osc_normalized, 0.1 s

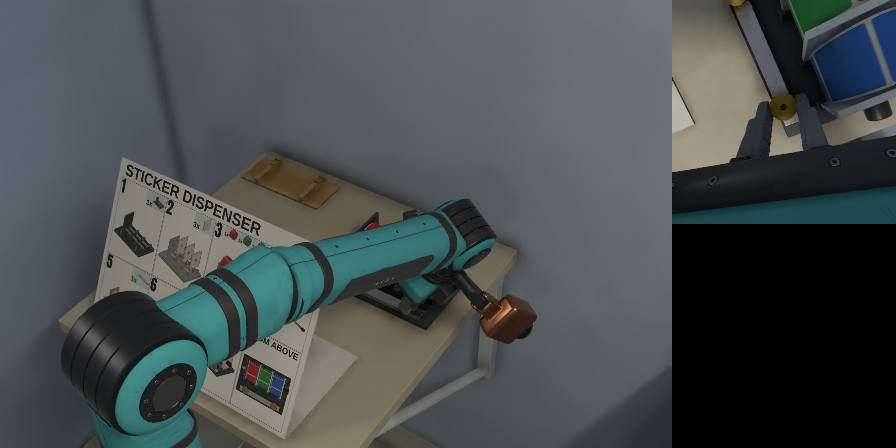R 594 -134 863, 18 37 -91, 91 -42 0, 26. Base. Camera -402 -466 1946, 69 32 -65, 38 -92 -5

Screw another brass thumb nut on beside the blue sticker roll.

[-0.002, -0.003, -0.005, 0.000, 0.000, 0.000, 0.99, 0.000, 0.000, 0.000]
